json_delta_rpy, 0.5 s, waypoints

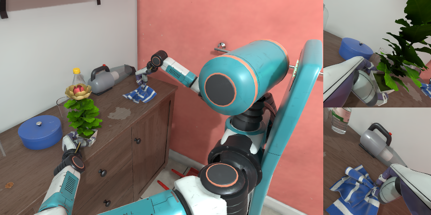R 709 -384 50, -1 0 -100, 100 0 -1, 0, tips 16 41 122, 21 53 120, 3 48 123, -12 47 120, -27 48 106. L 645 94 44, 14 -93 -34, -99 -14 -2, 54, tips 15 -10 123, 21 -81 123, 5 -77 124, -12 -73 120, -28 -74 108. Camera 48 513 659, 41 -72 -56, -85 -53 6

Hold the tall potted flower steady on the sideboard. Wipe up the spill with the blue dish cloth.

{"right": {"position": {"x": 3.8, "y": -31.7, "z": -26.3}, "rotation": {"roll": -0.2, "pitch": -0.3, "yaw": 0.3}, "thumb": {"thumb_x": 6.0, "thumb_y": 37.6, "thumb_z": -24.8}, "index": {"index_x": -2.2, "index_y": -22.1, "index_z": -11.0}, "middle": {"middle_x": 2.8, "middle_y": -12.5, "middle_z": -7.0}, "little": {"little_x": 0.1, "little_y": -0.1, "little_z": 0.2}}, "left": {"position": {"x": 0.5, "y": -0.2, "z": -0.3}, "grip": 0.42, "thumb": {"thumb_x": -0.7, "thumb_y": -8.8, "thumb_z": -2.0}, "index": {"index_x": 0.3, "index_y": 9.1, "index_z": 0.2}, "middle": {"middle_x": 0.5, "middle_y": 4.6, "middle_z": -0.7}, "ring": {"ring_x": 0.2, "ring_y": 2.9, "ring_z": -1.0}, "little": {"little_x": 0.1, "little_y": 0.3, "little_z": 0.3}}}
